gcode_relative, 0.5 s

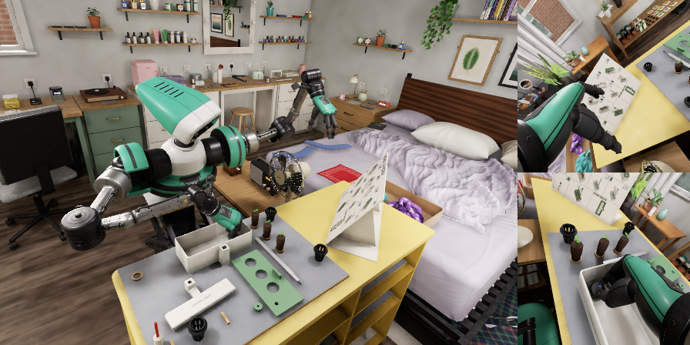R 386 46 864, -21 22 -95, 71 70 0, 0, tips 17 37 124, 17 55 125, 7 44 66, -10 42 59, -21 40 54. L 366 468 1168, 0 0 -100, -100 0 0, 96, tips 15 12 123, 24 -105 124, 6 -106 125, -10 -40 66, -21 -39 59. Base. Camera 1116 -423 1583, -69 54 -48, 59 80 6

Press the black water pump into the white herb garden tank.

T1 G91 G1 X0.4 Y0.0 Z4.4
T1 M100 (thumb) -0.8 -3.2 0.7
T1 M100 (index) -1.3 3.3 0.8
T1 M100 (middle) 0.1 0.9 -1.0
T1 M100 (ring) 0.2 -0.2 0.2
T1 M100 (little) -0.5 1.0 -1.6
